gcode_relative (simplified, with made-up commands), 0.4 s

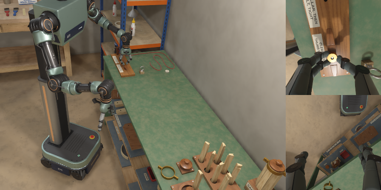R 530 -365 189, 0 0 -100, 0 100 0, 126, tips 0 -75 146, 12 74 147, -12 74 147. L 315 431 72, 1 0 -100, 87 50 0, 14, tips 0 15 145, 12 -18 147, -12 -14 146. Base. Camera 1009 -1326 1246, -22 75 -62, 93 34 9

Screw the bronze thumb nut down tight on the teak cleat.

T1 G91 G1 X-0.1 Y-1.5 Z-0.5
T2 G91 G1 X1.2 Y-2.1 Z1.0 A0.1 B0.0 C-25.1 S0.3
T2 M100 (index) 0.0 3.9 -3.5
T2 M100 (middle) 0.0 -6.1 3.2
M100 (base) 0.0 -0.1 0.0
